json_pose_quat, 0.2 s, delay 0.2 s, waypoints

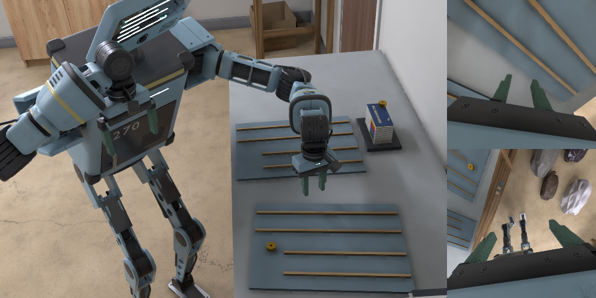R 398 -167 363, 0 0 -100, 0 -100 0, 110. L 587 255 63, 0 1 -100, -34 -94 -1, 40. Base. Camera 1382 -614 1088, -65 47 -59, 63 77 -9
{"right": {"position": [0.398, -0.167, 0.363], "rotation": [0.000, 1.000, 0.000, 0.000], "gripper": 0.110}, "left": {"position": [0.587, 0.255, 0.063], "rotation": [0.003, -0.985, 0.171, 0.002], "gripper": 0.040}, "base": [0.000, 0.000, 0.000]}

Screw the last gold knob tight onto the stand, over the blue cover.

{"right": {"position": [0.398, -0.167, 0.364]}, "left": {"position": [0.610, 0.154, 0.060], "rotation": [0.004, -0.999, -0.035, -0.001]}}
